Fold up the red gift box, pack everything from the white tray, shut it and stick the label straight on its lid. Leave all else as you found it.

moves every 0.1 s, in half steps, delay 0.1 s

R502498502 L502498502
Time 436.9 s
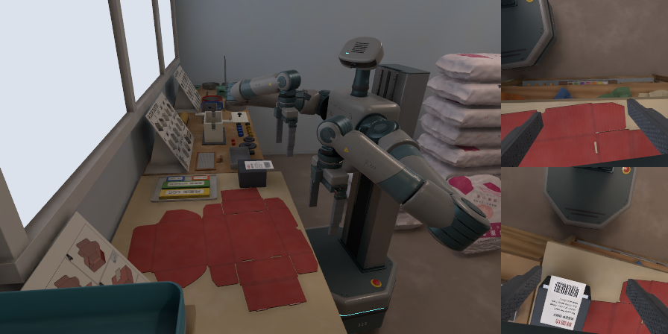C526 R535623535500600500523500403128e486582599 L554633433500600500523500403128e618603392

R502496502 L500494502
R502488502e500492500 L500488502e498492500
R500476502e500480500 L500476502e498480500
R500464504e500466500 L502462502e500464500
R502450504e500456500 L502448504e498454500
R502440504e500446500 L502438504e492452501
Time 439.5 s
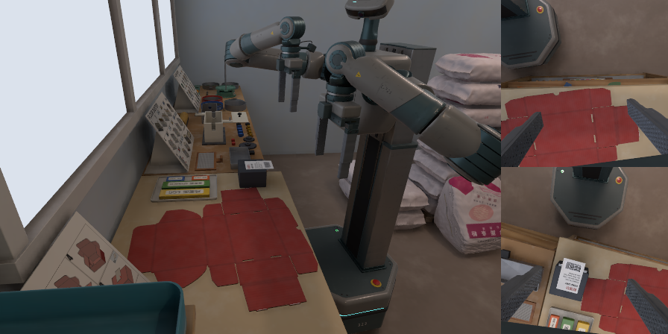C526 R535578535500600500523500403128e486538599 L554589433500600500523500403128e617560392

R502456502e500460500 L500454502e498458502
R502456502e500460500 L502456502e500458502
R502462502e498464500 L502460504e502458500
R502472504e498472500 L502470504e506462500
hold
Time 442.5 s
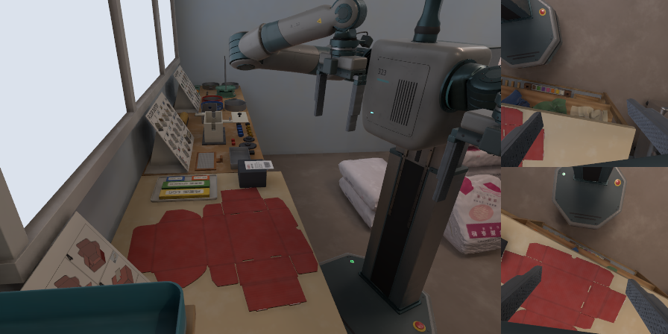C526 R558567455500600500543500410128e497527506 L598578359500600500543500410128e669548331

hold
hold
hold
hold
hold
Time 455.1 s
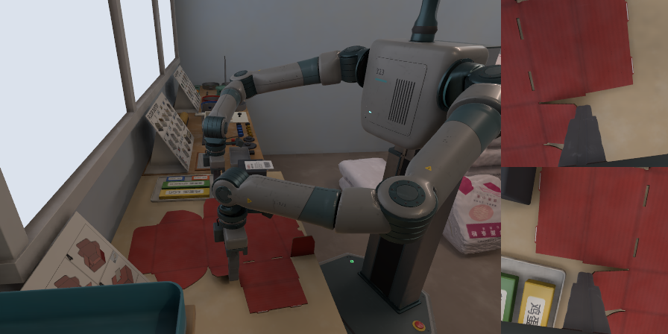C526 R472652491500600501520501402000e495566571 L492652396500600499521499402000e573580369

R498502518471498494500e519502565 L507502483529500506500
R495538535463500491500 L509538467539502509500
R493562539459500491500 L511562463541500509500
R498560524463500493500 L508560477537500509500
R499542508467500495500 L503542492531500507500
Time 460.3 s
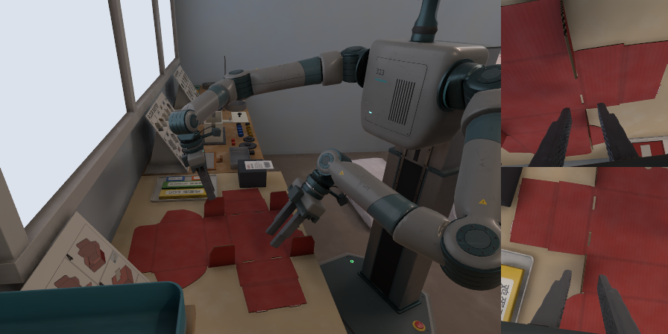C526 R469640473528596504519498402040e491561545 L518641420441580491519502402040e600592354

R496518498507500485500 L580504519488498545500e587566507
R500528500505500486500 L576510520488500545500e591566510
R504532500505500486500 L570516518488500545500e594564516
R504540502505500486500 L564528517488500545500e596564522
R506542500505500488500 L555538515488498547500e595560526
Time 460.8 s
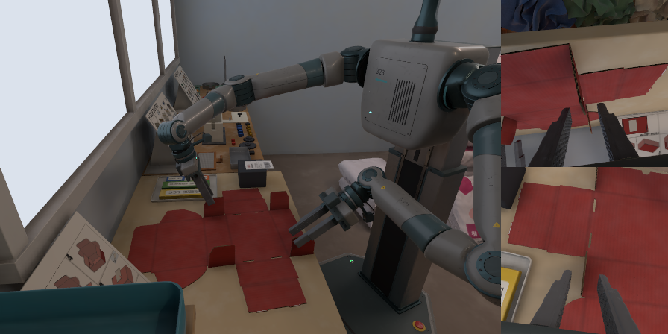C526 R469645472538592507520500402040e492565536 L534643423419557485519501402040e619605355

R508544499503500488500 L545552514490500547500e589556531
R508542499501500490500 L535560513490500545500e575552532
R506530501501500492500 L525548510493502533500
hold
hold
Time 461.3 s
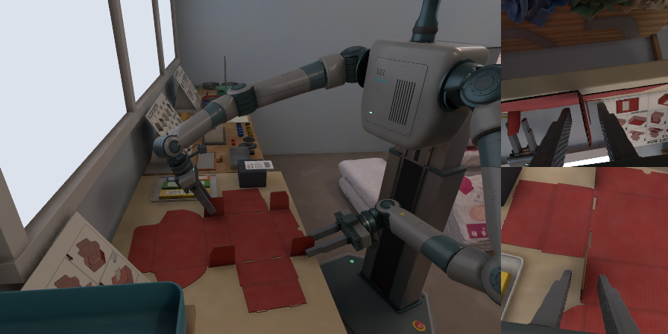C526 R470653472546588509519500402040e494571527 L542653425407531481520500402040e636617361

hold
R502498502
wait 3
R500498502 L500498502
R500498504
hold
L500498502
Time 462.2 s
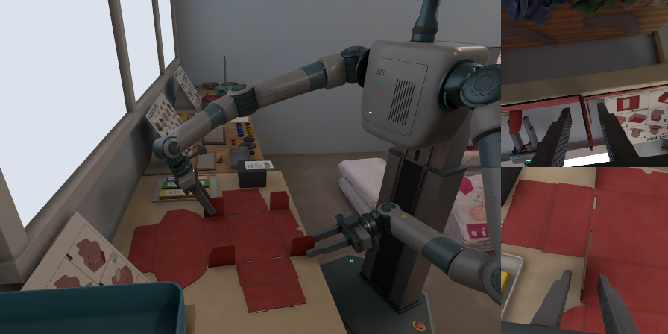C526 R470653472546588509519500402040e494571526 L542654425406529482519500402040e637618361

hold
hold
R502498502500500500460 L500498502500500500460
hold
hold
hold
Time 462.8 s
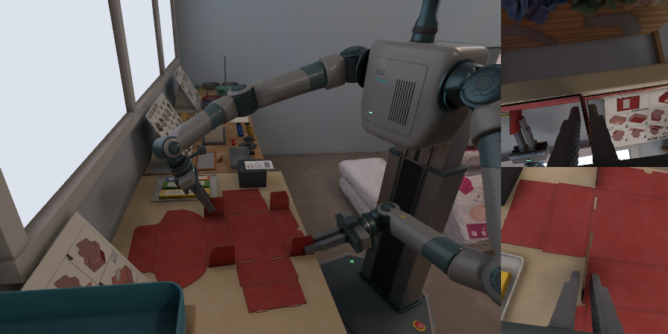C526 R470653472546588509519500402003e494571527 L541654426406529482519500402003e637618362

R502496502500500504500 L500496500501500492500
R502496502499500506500 L496490498504500478500
R504494502497500512500 L492486497507500463500
R504492504495498516500 L488482497508500455500e440464479
R506488503496498524500 L486482497510498451500e426460480
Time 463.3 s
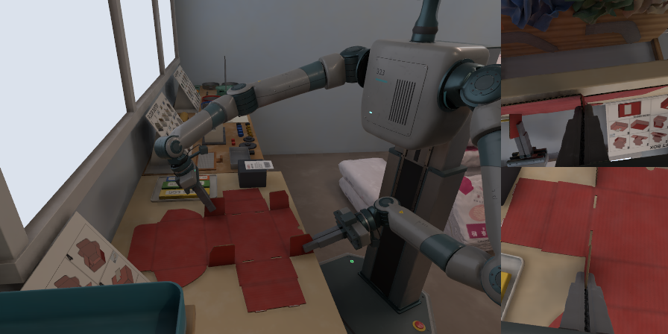C526 R470653472543590509519500402002e493570532 L540652425411542483519500402002e632614359

R510488505494500529500 L486484499510498449500e418458481
R512486505493500535500 L486486497510498449500e414454485
R517486507491500539500 L484486497510500449500e413450487
R519486506490498543500 L484488497510500449500e413448489
R519486506490498545500e496474569 L482488498510500449500e415448493
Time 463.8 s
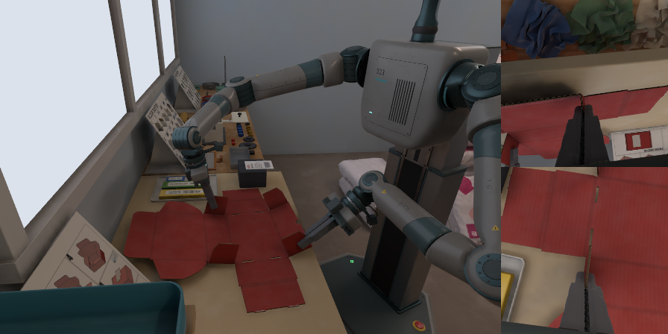C526 R471651473524597506519501402002e492567544 L537650425428568486519500402002e619607356

R521486506490498547500 L482490498510498451500e420450499
R522488504490498547500 L482492496510498451500
R524490502490498545500 L481494494510498451500
R524492500492498545500 L481496492510498451500
R524494500492498545500 L481498492510498451500
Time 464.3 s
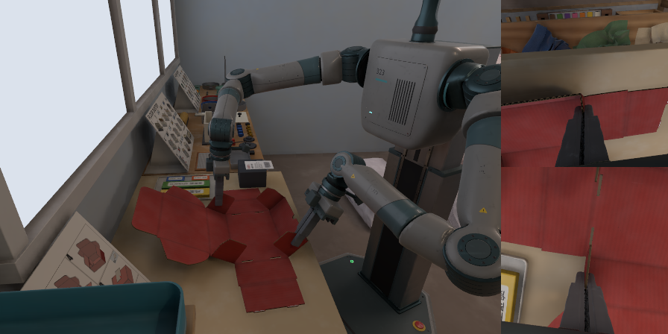C526 R475648473490600499519501402002e491562557 L533648424456590492519500402002e603597356

R526494500492498545500 L481498490510498451500
R526496500490496545500 L481500490508500451500
R526498500490496545500 L481502490508500453500
R524500500492498545500e507534489 L481504492508500453500
R526502500492498545500e508540481 L481506492510500453500
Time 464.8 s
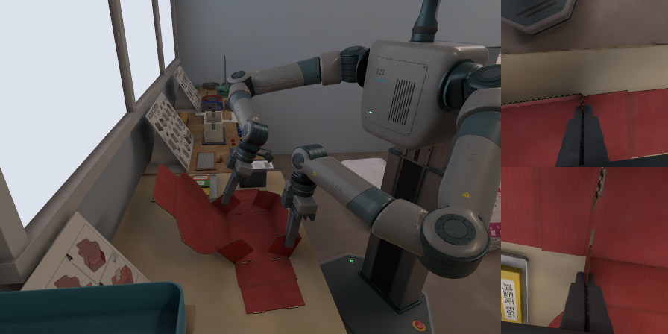C526 R480647474459591492519500402002e493566560 L529648422490600498519500402002e591590359

R524504498492498545500e510544473 L481508492510500451500
R524506498492498545500 L483510491510500451500e431468542
R524508498492498545500 L485508491509500461500e439460533
R524510500492498547500 L491506493504500478500
R524510498492498545500 L497502492
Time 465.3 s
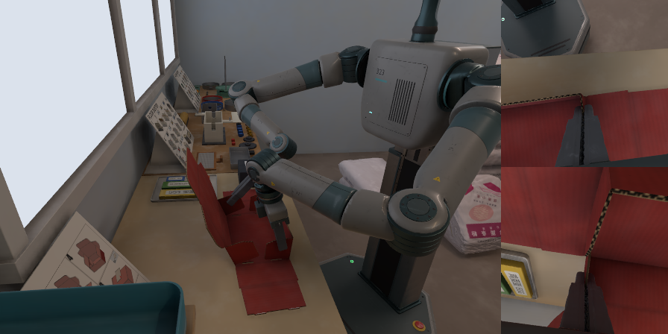C526 R484648473431572487519500402002e495575555 L525649420525597505520500402002e577584367

R524512498492498547500 L501502494
R520514498493500537500
R514514499e514534475
R508514499
hold
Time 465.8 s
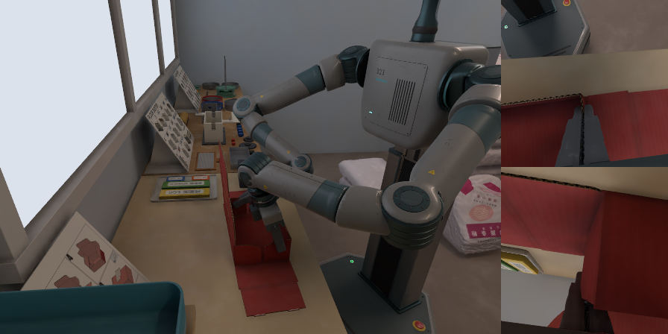C526 R488649473413547483519500402002e500588548 L524649419528596506520500402002e576582368

R504512500502498498500
L502502500
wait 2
L502502500500500500515
L502502500500500500507
hold
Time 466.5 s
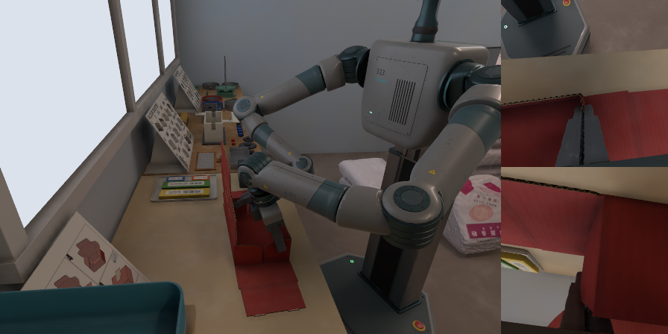C526 R488649473413546483519500402002e499588548 L524649419528596506520500402002e576582368

hold
L496474500499500506500
L490430499498502518500
L481394486494502529500
L475384466493502535500
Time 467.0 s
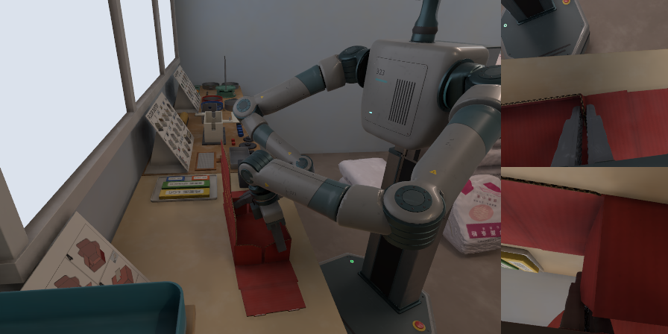C526 R488649473413546483519500402002e499588548 L524646419526597505519500402008e576581366

L472412434495502531500
L474456400496502524500
L471494374498500518500
L470516360497500514500
L458522361497500512500
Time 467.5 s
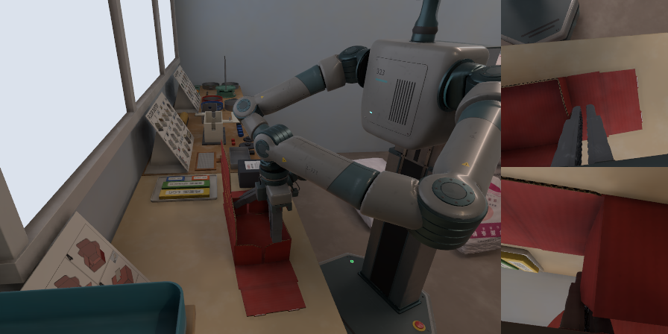C526 R488649473413546483519500402002e499588548 L518632403505600501518500402008e586572353

L445524366e521488482
L438534377e500492498
L441552389e491500509
L460580407
L484606427498500502500
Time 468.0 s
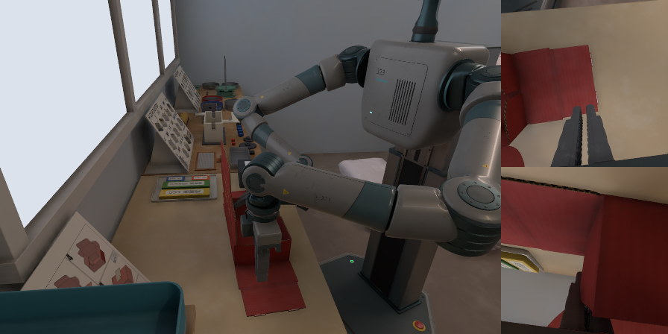C526 R488649473413546483519500402002e499588548 L508637379501600501518501402008e588571352

L500616452
L506604475
L503578494
L502548502496500500500
L500524504
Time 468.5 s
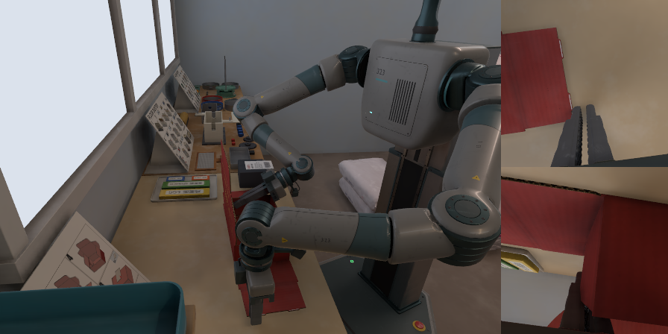C526 R488649473413546483519500402002e499588548 L506658368500600501518501402008e589579354

L500510506
L499502510
L498502518
L498498522
L498492520502500500500
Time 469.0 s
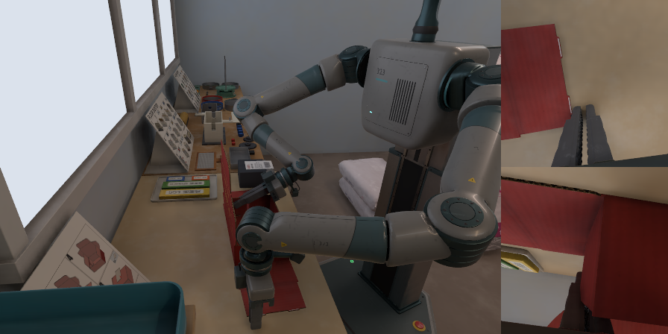C526 R488649473413546483519500402002e499588548 L505661369500600499518499402007e588580355

L497482516
L498466518
L496456522510500503500
L494454529520500504500
L495458535535502507500
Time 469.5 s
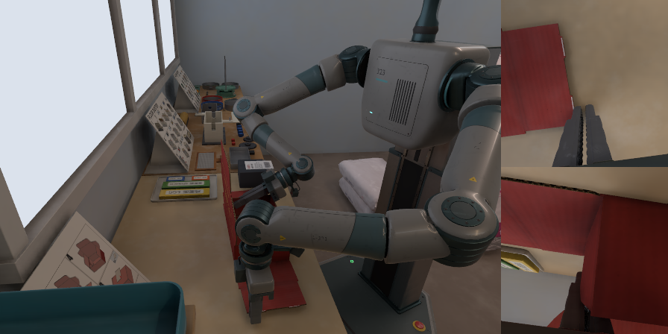C526 R488649473413546483519500402002e499588548 L505657370500600499519499402006e588579355

L493462539543502508500e517500489
L492468545549500510500e517508491
L492474549551500510500e516516497
L491486555551500510500e512524503
L489504563545500510500e507536511
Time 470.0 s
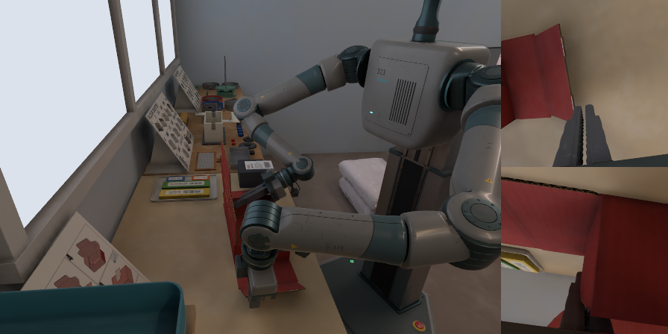C526 R488649473413546484519500402002e499588548 L504649375495597524518525405006e592578352

L489514561535498509500
R502512500 L489522561521496510500
L492520551
L495514533
L498506520502500504500
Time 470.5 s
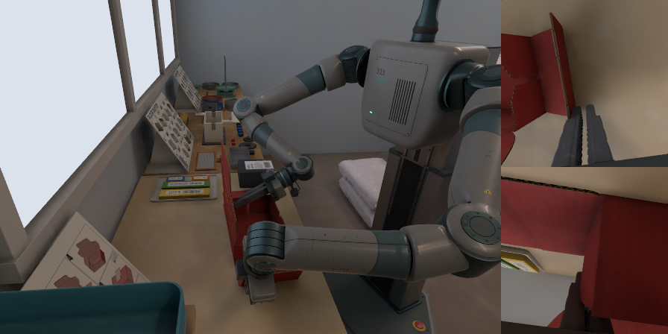C526 R488649473413546483519500402002e499588548 L502651386489589545516546413007e595585354

hold
hold
hold
hold
hold
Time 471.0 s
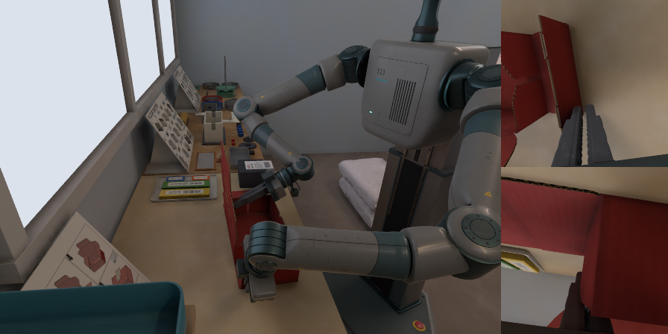C526 R488649473413546483519500402002e499588548 L502652388488588545516547413007e595586354

L500486506497492512540
L499472512494486525540
L495454531493482535530
L490446553495482535500
L486448573496486526500
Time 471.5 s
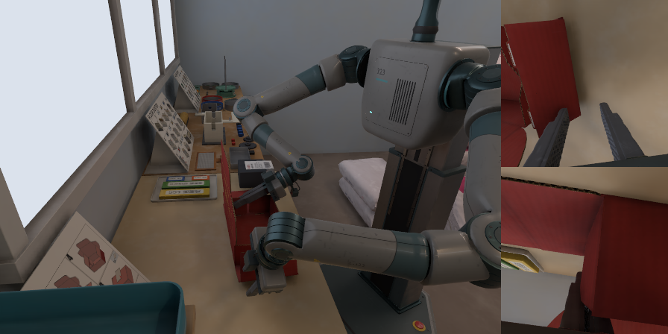C526 R488649473413546483519500402002e499588548 L502648390473587541516546413048e603587350

L485458586498490518500
L484474592499496510500
L484486594
L484496592500500504500
L485502588498498504500e466516527
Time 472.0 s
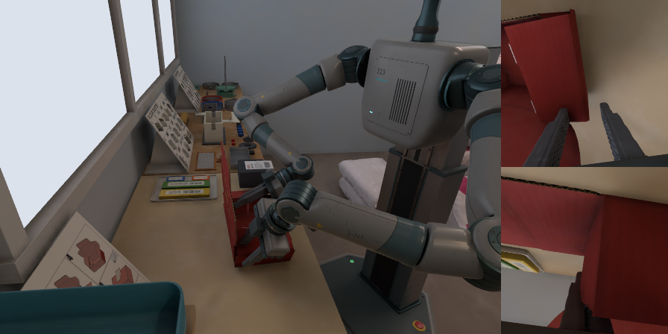C526 R488649473413546483519500402002e499588548 L498640407461584538516547413048e605589350

L490512567487494509500
L494520547475492514500
L498528524465492519500
L499532512460492521500
L498534504458492522500
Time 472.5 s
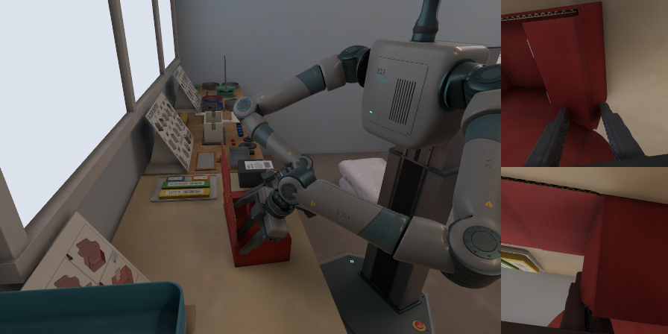C526 R488649473413546483519500402002e499588548 L496643418451584525517537408049e600593355

L498532500458492522500
L498534498458492522500
L498534496458494522500
L499532488458496522500
L499530482456498522500e498532526
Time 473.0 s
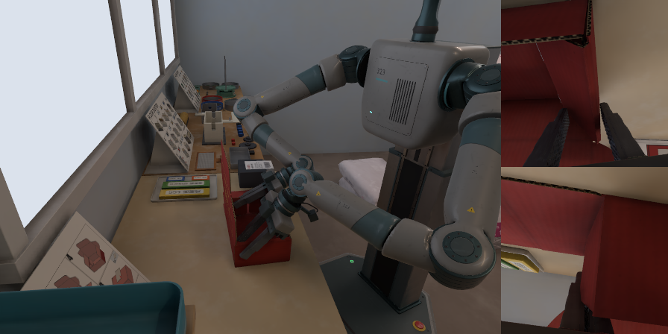C526 R488649473413546483519500402002e499588548 L496650418436577496518509402049e599602362

L498526476458500524500
L496524474460500523500
L496516480473500518500
hold
L500502496494500504500
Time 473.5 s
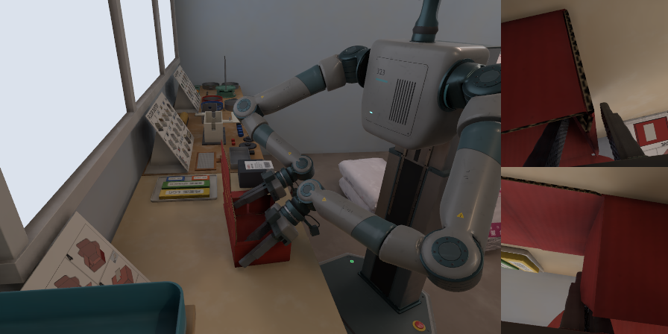C526 R488649473413546483519500402002e499588548 L495654415427565480518489402049e601607365

hold
hold
hold
L500502498500500498467
hold
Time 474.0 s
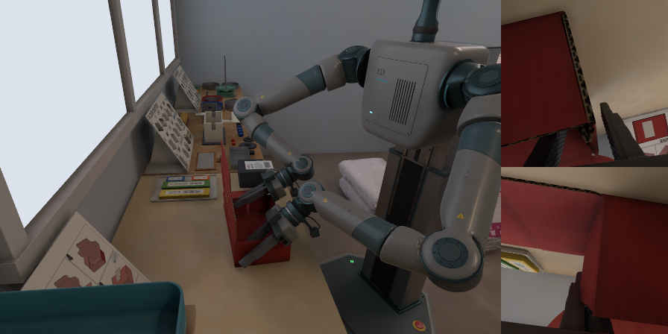C526 R488649473413546483519500402002e499588548 L495654415426564479518488402049e601607365

hold
L500498500
hold
hold
L500502502494498504500
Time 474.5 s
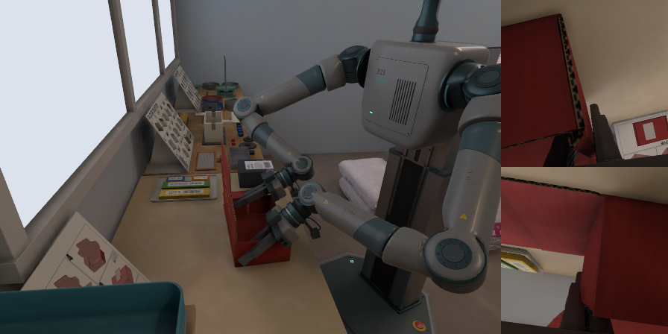C526 R488649473413546483519500402002e499588548 L495654414426564481517490402019e602607364

L500510500491498509500
L500516500487498513500
L500520498485500515500
L502524498483500515500
L504528498481500516500
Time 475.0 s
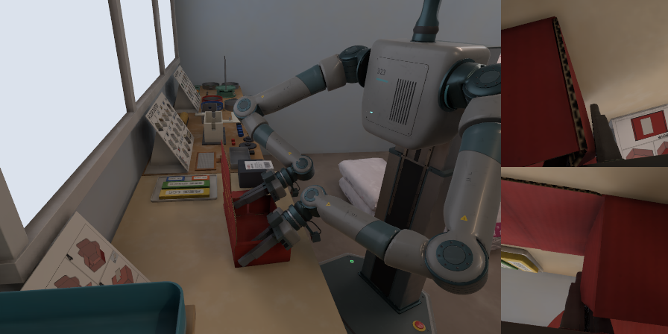C526 R488649473413546483519500402002e499588548 L495655413423560478517486402019e603608365

L504530498481500518500
hold
hold
hold
hold
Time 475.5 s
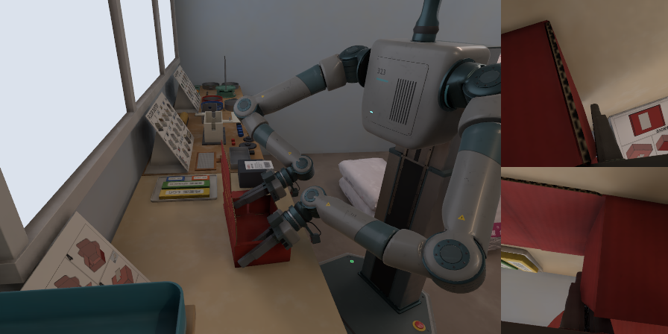C526 R488649473413546483520500402002e499588548 L495655413422558475516481403021e603609366

hold
hold
L506532501492502519514
L506534501490502521500
L506538501488502521500
